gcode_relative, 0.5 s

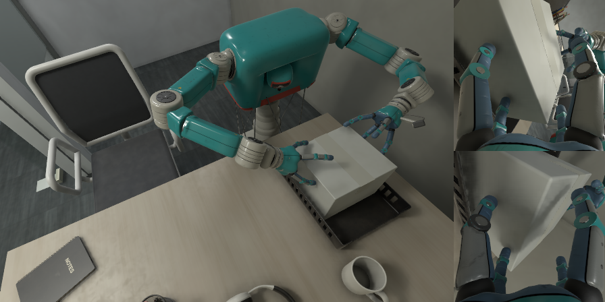R 554 -196 170, 21 80 -57, 45 43 78, 121, tips 0 -62 127, 73 0 123, 0 73 123, -53 0 129. L 556 19 166, 17 -90 -39, 41 -30 86, 113, tips 0 73 123, 64 0 126, 0 -54 128, -73 0 123. Camera 821 -519 753, -59 17 -79, 41 90 -11

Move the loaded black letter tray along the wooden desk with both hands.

T1 G91 G1 X12.3 Y-32.6 Z-4.3 A13.6 B7.9 C4.1 S126.1
T1 M100 (thumb) 0.0 -9.8 -3.2
T1 M100 (ring) -21.9 0.0 -5.8
T2 G91 G1 X14.4 Y28.3 Z-5.7 A-6.2 B9.0 C-2.2 S126.1
T2 M100 (index) 8.7 0.0 -2.8
T2 M100 (middle) 0.0 -19.6 -5.3
